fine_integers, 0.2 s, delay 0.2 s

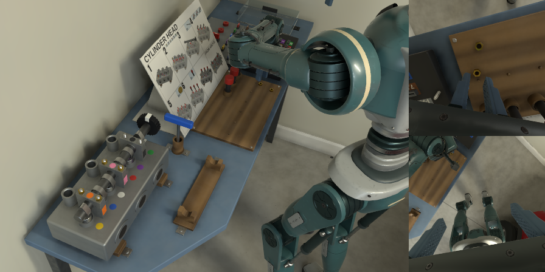R 342 -86 416, 0 0 -100, 0 -100 0, 110. L 512 12 41, 0 0 -100, -23 97 0, 23. Base. Camera -415 815 942, 59 -37 -72, -47 -88 7
34166,-8563,41559,-31381,0,-7,11000,51225,1198,4119,3568,-31167,13,2326,0,0,0

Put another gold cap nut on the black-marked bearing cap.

34168,-8557,41558,-31381,-2,-5,11000,51134,1194,3202,2070,-31310,17,2326,-2,-22,1
